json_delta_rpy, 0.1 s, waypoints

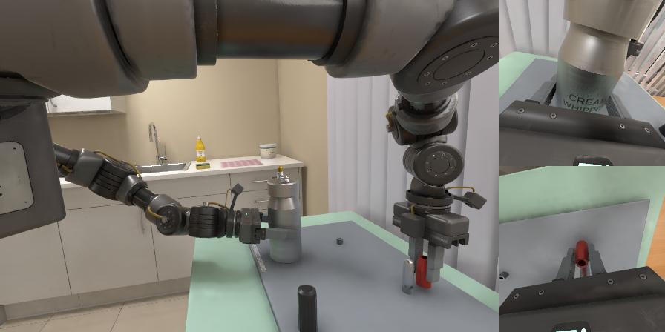R 544 -559 51, -1 0 -100, -69 -72 0, 24. L 545 -283 91, 54 -83 -13, -84 -55 0, 79. Base. Camera 12 -521 339, 83 53 -16, 53 -84 -6

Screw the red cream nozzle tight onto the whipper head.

{"right": {"position": {"x": 2.9, "y": 14.0, "z": 61.5}, "rotation": {"roll": 0.0, "pitch": -0.2, "yaw": 20.6}, "grip": 0.01}, "left": {"position": {"x": 0.2, "y": 0.2, "z": 0.2}, "rotation": {"roll": 0.0, "pitch": -0.5, "yaw": 0.1}, "grip": 0.63}, "base": {"forward": -0.5, "left": 0.0, "turn_left": 0.0}}
